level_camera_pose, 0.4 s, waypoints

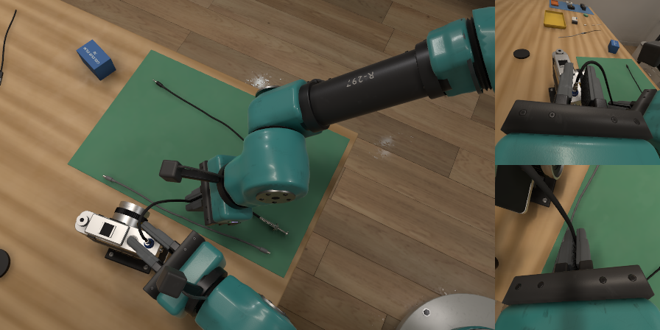R -77 666 204, -60 80 1, -12 -10 99, 3. L -137 576 124, -78 7 62, 62 0 78, 16. Camera 712, 0 93 38, 100 0 0
R481666301440580501488490599003 L466644281422507562562500578016

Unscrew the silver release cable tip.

R481666301440580501488490599000 L465645281458506590591501543016
